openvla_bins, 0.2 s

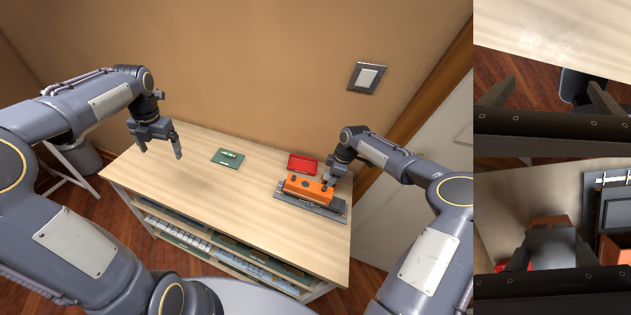R 380 86 781, 0 69 72, -43 65 -63, 59. L -235 -19 599, 0 69 72, 97 18 -17, 110. Base. Camera 683, 0 -69 -72

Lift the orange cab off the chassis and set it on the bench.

128 131 132 127 128 128 118 128 128 128 128 128 128 255 128 128 128
